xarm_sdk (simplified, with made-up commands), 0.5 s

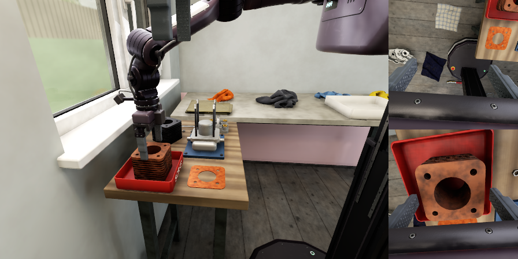R 579 -5 98, 0 0 -100, -4 -100 0, 110. L 434 228 399, 0 0 -100, 0 -100 0, 110. Base. Camera 369 512 383, 14 -91 -40, -99 -14 -2
right.set_servo_cartesian([578.7, -4.8, 97.8, 180.0, -0.1, -2.3])
right.set_gripper_position(849)
left.set_servo_cartesian([433.7, 227.9, 398.8, 180.0, 0.0, -0.1])
left.set_gripper_position(850)
base.move(0.0, 0.0, 0.0)

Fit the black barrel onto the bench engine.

right.set_servo_cartesian([589.0, -86.8, 126.2, 180.2, -0.2, -10.8])
left.set_servo_cartesian([434.1, 227.7, 399.0, 180.0, 0.0, -0.1])
